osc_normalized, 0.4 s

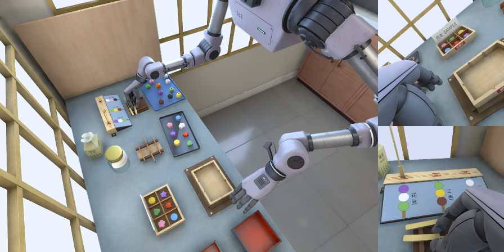R 519 -263 822, 16 48 -86, 87 -48 -11, 0, tips 15 35 125, 21 56 127, 5 44 74, -11 40 66, -27 38 60. L 307 399 907, 0 0 -100, -100 0 0, 96, tips 15 12 123, 26 -105 124, 5 -106 125, -16 -106 122, -40 -102 103. Base. Camera 598 536 1654, -26 -53 -81, -88 47 -2

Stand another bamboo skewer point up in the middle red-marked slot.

[0.001, -0.001, 0.014, 0.000, 0.000, 0.000, 1.00, 0.009, 0.063, -0.029, -0.003, -0.053, -0.034, 0.000, 0.000, -0.019, 0.001, -0.004, -0.017, 0.000, 0.000, -0.019, 0.000, 0.000, 0.000, 0.000, 0.000, 0.000, -1.00, 0.000, 0.000, 0.000, 0.000, 0.000, 0.000, 0.000, 0.000, 0.000, 0.000, 0.000, 0.000, 0.000, 0.000, 0.000, 0.000, 0.000, 0.000]
